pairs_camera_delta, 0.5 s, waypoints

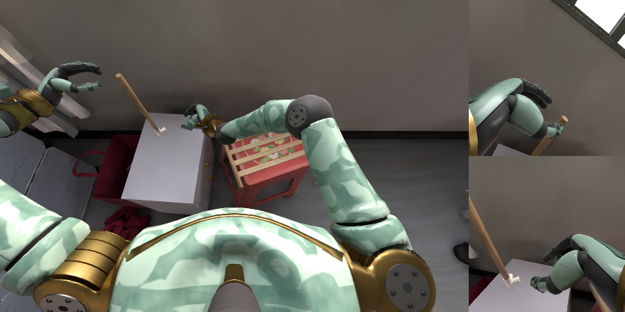R -157 -115 597, -79 19 59, 8 -91 40, 19, tips 13 17 104, 13 61 105, 5 36 62. L -335 -191 450, 92 -22 33, 34 86 -38, 36, tips 12 -15 104, 18 -64 105, 4 -64 105. Head 0 66. Camera 1042, 0 -40 -92

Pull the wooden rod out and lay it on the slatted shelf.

R: position x=+1 y=+29 z=+64 grip=+1 thumb thumb_x=+0 thumb_y=+0 thumb_z=+0 index index_x=+0 index_y=+0 index_z=+0 middle middle_x=+1 middle_y=+0 middle_z=+0 | L: position x=+6 y=+26 z=+65 grip=-1 thumb thumb_x=+0 thumb_y=+0 thumb_z=+0 index index_x=+0 index_y=+0 index_z=+0 middle middle_x=+0 middle_y=-1 middle_z=+0
